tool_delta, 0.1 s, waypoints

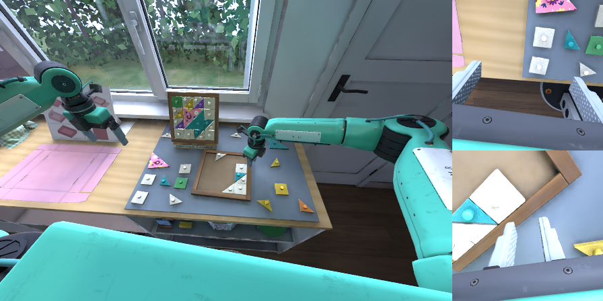R 122 574 432, 0 100 1, 61 -1 79, 28. L -412 374 377, 0 100 0, 99 0 -15, 110. Base. Head 9 49. Camera 1403, 0 75 66, 100 0 0

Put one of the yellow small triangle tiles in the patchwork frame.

R479524501500500500500 L500500500501500500500 B500501500 E501500
